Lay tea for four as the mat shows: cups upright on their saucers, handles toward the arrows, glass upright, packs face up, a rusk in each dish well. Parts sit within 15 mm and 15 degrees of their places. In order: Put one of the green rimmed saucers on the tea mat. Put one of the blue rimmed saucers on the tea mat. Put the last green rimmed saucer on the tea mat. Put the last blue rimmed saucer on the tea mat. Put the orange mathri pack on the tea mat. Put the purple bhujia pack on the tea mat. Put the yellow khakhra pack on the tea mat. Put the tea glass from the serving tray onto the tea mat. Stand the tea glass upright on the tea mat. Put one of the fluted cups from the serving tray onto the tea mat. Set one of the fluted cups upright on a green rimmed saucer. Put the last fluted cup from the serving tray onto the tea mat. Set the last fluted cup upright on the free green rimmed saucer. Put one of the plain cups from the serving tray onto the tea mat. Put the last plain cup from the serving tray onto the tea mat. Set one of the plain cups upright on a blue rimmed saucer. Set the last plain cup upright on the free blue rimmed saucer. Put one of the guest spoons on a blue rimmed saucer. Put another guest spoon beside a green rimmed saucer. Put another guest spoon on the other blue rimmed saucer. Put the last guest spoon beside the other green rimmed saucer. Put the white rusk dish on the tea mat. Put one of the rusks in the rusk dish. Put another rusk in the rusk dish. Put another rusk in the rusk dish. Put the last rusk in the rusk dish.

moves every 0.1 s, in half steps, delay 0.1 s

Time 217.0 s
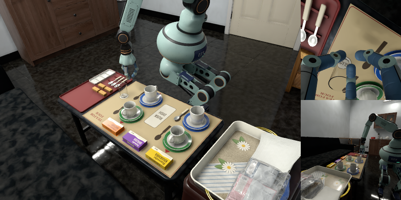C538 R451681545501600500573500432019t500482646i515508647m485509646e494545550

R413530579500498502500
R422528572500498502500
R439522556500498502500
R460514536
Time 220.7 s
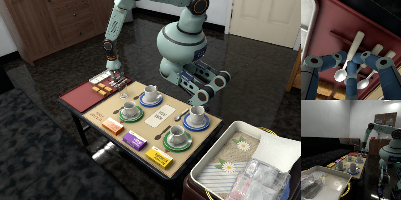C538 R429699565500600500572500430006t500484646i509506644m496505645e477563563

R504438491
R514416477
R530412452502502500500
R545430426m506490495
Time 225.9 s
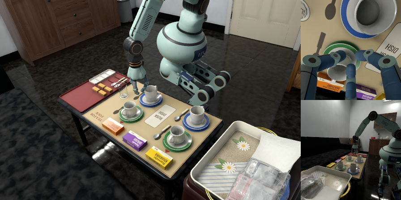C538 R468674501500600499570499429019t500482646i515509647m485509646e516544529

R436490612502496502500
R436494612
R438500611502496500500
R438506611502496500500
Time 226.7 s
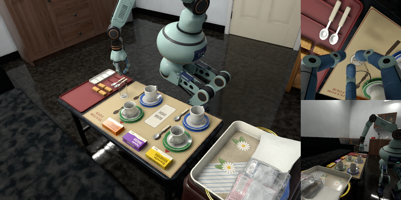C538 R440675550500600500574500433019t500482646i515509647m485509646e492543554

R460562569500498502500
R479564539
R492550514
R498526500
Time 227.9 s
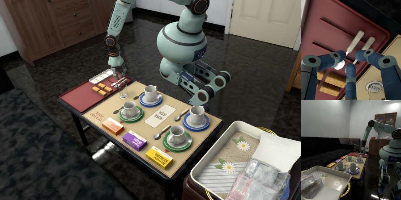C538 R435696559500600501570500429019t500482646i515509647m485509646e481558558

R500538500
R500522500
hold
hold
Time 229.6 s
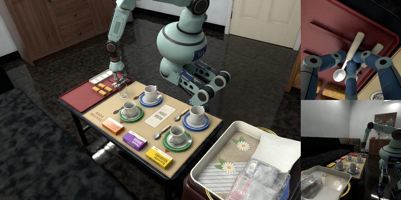C538 R435699559500600500570500429006t500484646i508506645m495505646e480562558

Rt500509496i494494496m507493495
hold
hold
R502476500m506492495
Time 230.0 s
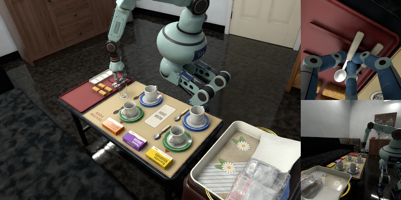C538 R435699559500600500570500429006t500484646i508505645m495504645e480562558

R504450497
R515426485500502500500
R529414470
R552424450500502500500i495494497
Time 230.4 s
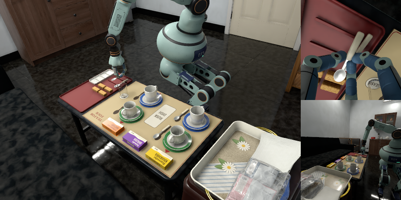C538 R439682555500600500569500428006t500484646i508505645m495504645e487549557

R569442432
R581460420500504498500
R582476417500504498500
R584494415500504498500m505492496
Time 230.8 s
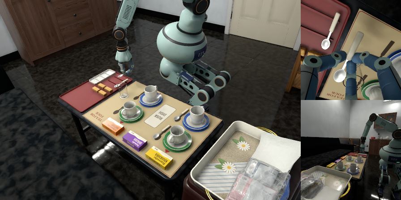C538 R457675537499600501567501426006t500483646i508505645m495504645e502539546

R582512417
R569548432500502498500i496493497
R548580452
R526590475
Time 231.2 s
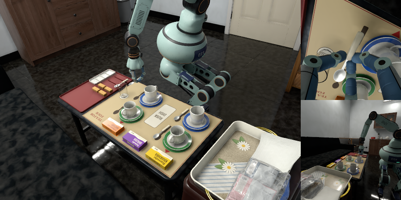C538 R470687524500600501566501425006t500483646i508505645m495504646e509545534

R509582492
R500560500498502500500
R498540500
R498518498t500510495m504492496
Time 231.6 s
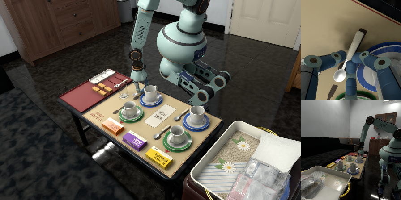C538 R471699524500600501566500425006t500483646i508505645m495504646e505556529

hold
hold
Rt500508497i498495498m503495498
Rt500503499i499498499m501498499
Rt500499500i501501500m499501500
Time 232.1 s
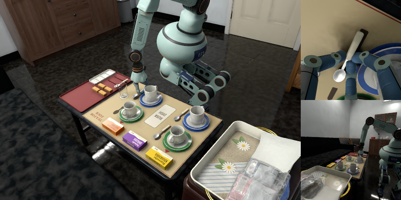C538 R470699524500600500566500425007t500482647i508505645m494504646e505556529

Rt500497500i503502500m497502500
hold
hold
Rt500500499i504502500m493503500
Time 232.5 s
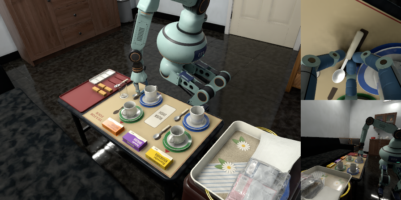C538 R470699524500600500566500425013t500480647i511507645m492506646e505556529

Rt500503500i504502501
Rm494503501
Rt500502500i502501501
hold
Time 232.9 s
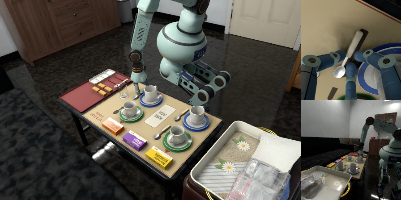C538 R470699524500600500566500425018t500482646i515509646m485509647e505556529

hold
R500478502
R497454505
R483434517500498500500
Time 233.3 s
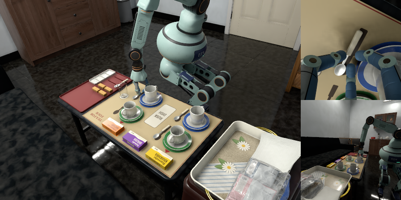C538 R470692525500600500566500425019t500483646i515509646m485509647e506552530

R468426535500496500500
R447434555500494500500
R432452570502492500500
R423482578502492500500
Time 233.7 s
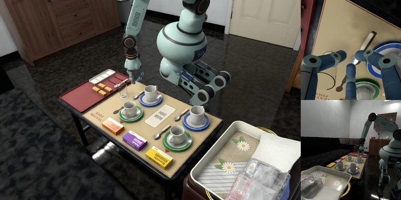C538 R457680537500600500570500428019t500483646i515509646m485509647e503542542

R423510578500492500500
R432530570500492500500
R442542560500492502500
R457538543500494502500
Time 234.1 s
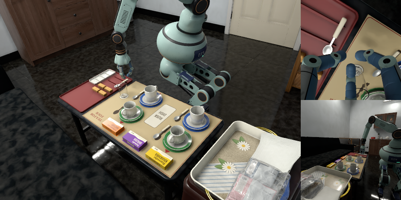C538 R443687552501600499574499433019t500482646i515509646m485509647e490548552

R471526528
R486512515
hold
R500500500
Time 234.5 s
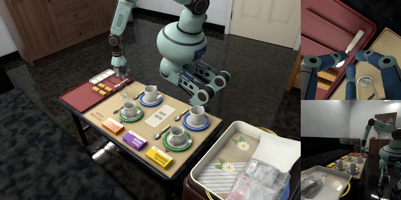C538 R440689555500600500574500433019t500482646i515509646m485509647e486552555

hold
R500504500
R502524498500506500500
R501546496500514500500
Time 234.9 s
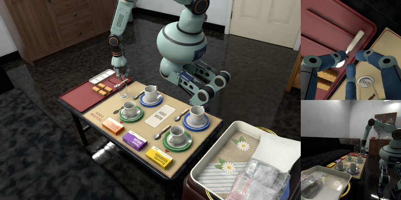C538 R440691554500600500573500432019t500482646i515509646m485509647e485553554

R500548498
R498538500500504500500
R500522500
hold
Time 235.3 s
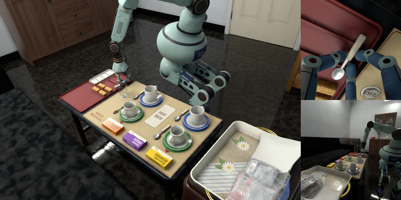C538 R440700554500600500569500428019t500482646i515509646m485509647e482560553

hold
hold
Rt500504500i496498500m504497500
hold
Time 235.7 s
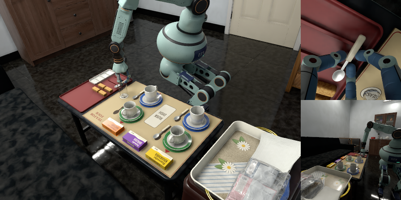C538 R440700554500600500570500428018t500483646i514509647m485508647e483560553

Rt500504500i496497500m505497500
Rt500499500i501500500m505497500
Rm506496499
Ri501500499m506496499
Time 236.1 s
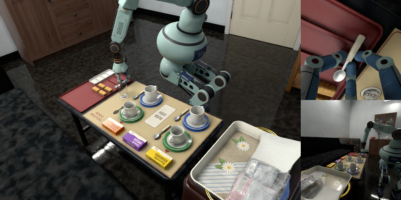C538 R440699554500600500570500428013t500483647i513508647m491506647e483560553

Rm506496499
Rt500505498i495497498m504497497
Rt500508497i491495496m507495495
Rt500511495i489493494m509493492
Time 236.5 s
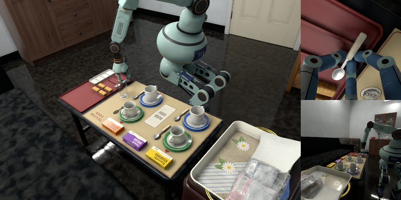C538 R440700554500600500570500428007t500484647i509506645m495505646e483560553

Ri492495496m508493494
hold
Ri494495497m507493495
Rm506492495
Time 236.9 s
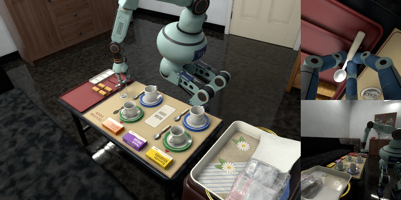C538 R440700554500600500570500428006t500484646i509506645m496505645e483560553

hold
R500488500
R500466500
R501438494
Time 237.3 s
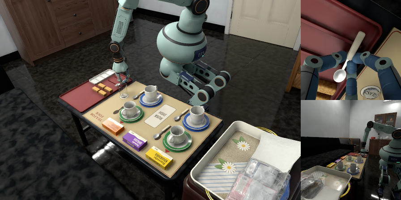C538 R440696554500600500569500428006t500484646i508506645m496504645e484557554

R501416484
R502410459i495494496m505491495
R507422428
R506442403500502500500
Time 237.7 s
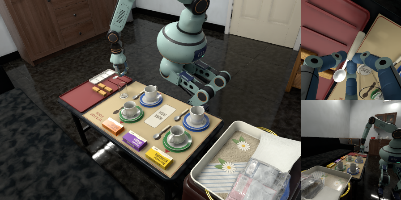C538 R441678545500600500569500428005t500484647i508505645m495504645e493545551

R508464389
R508482382
R508494382
R508506382500502498500
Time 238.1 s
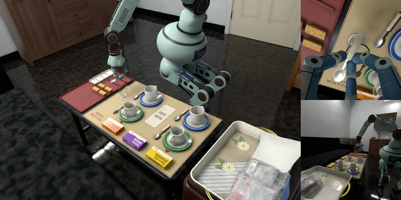C538 R443673520499600501569501427005t500484647i508505645m495504645e500547540

R508520382
R507544397t500511495i496495497m504491496
R506574422
R503590449
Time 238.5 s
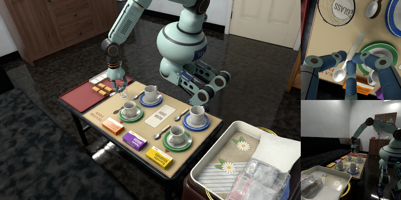C538 R444685496500600501568501427006t500484647i508505645m495504646e501562529

R500590478
R499572496
R498550500
R498528500t499510496i498496499m503493497
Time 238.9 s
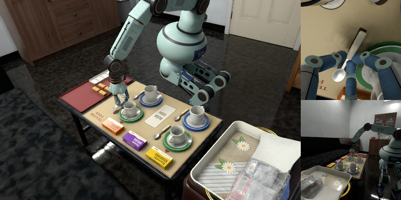C538 R444699495500600501568500427005t500484647i508506645m495504645e498575526

R500510502498502500500t499508497i500496500m502494498
Ri500496499
R500500500t499509496
Rt499510495
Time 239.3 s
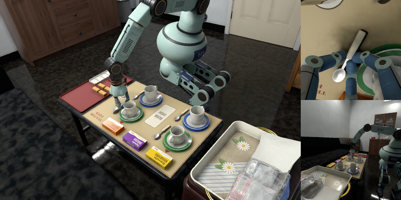C538 R444699495500600500567500426006t500483647i509505645m495504646e498576526

Rt500505498i500498500m501497499
Rt500499500i500500501m499500500
Rt500497500i502501500m498501500
Rt500496500i504502500m496502500
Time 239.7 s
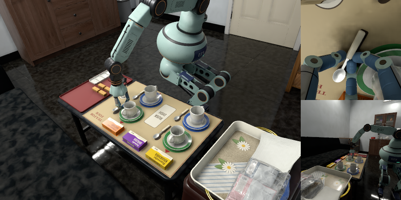C538 R444699495500600500567500426009t500481647i510506646m495504646e498576526

hold
Rm496502500
Rt500502500i502501501m493503501
R500486502t500492500i511506501m484508501
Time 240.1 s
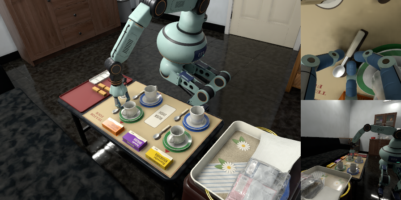C538 R444699495500600500568500426018t500480647i514508646m488508646e498576526

R500462502t500480500i521512501m476513501
R494434509500510500500t500472499i530517500m469517500
R486412525500526500500t500466500i534519500m466519500
R480412544500542500500t500471499i528516499m472516499
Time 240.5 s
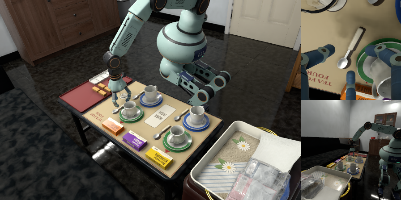C538 R443686497500600500560500420081t500450647i542524647m458524648e499565529

R473432562500560500500t500481499
R467454571502570498500
R465472574502572498500i503502500
R465482574500572500500m499501500
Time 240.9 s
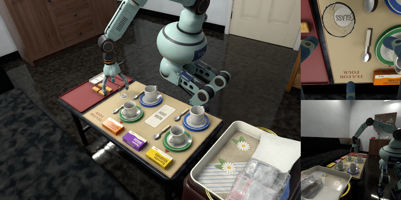C538 R436675512500600500515500401120t500432646i559534646m441534646e497554538

R465484574500572500500
R467486573500572500500
R467490573500572500500
R465494572500572500500
